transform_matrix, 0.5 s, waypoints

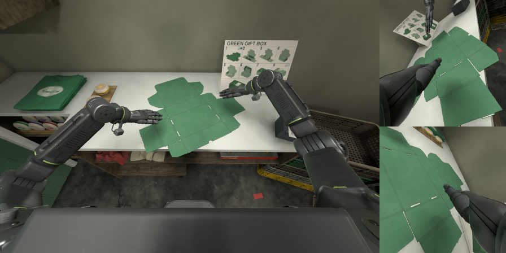R 616 -234 915, 0 0 -100, 61 79 -1, 24, tips 47 87 63, 22 118 85, 3 129 86, -15 121 82, -33 101 74. L 453 202 915, 0 0 -100, -61 79 0, 24, tips 46 -87 63, 22 -118 85, 3 -129 85, -15 -121 82, -33 -103 71. Base. Head 0 55. Camera 126 0 1397, 57 0 -82, 0 -100 0
right matrix: -0.790 0.613 -0.004 0.616 0.613 0.790 -0.003 -0.234 0.001 -0.005 -1.000 0.915; gripper: 0.024; thumb: 0.047 0.087 0.063; index: 0.022 0.118 0.085; middle: 0.003 0.129 0.086; ring: -0.015 0.121 0.082; little: -0.033 0.101 0.074
left matrix: -0.789 -0.614 -0.004 0.453 -0.614 0.789 -0.003 0.202 0.005 0.000 -1.000 0.915; gripper: 0.024; thumb: 0.046 -0.087 0.063; index: 0.022 -0.118 0.085; middle: 0.003 -0.129 0.085; ring: -0.015 -0.121 0.082; little: -0.033 -0.103 0.071
base: 0.000 0.000 0.000
head: 0.000 0.960

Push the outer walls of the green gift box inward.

right matrix: -0.781 0.624 0.000 0.609 0.624 0.781 -0.002 -0.242 -0.001 -0.002 -1.000 0.809; index: 0.023 0.120 0.081; middle: 0.004 0.129 0.086; little: -0.034 0.103 0.072
left matrix: -0.795 -0.607 -0.004 0.453 -0.607 0.795 -0.003 0.195 0.006 0.000 -1.000 0.809; thumb: 0.047 -0.088 0.063; index: 0.023 -0.121 0.081
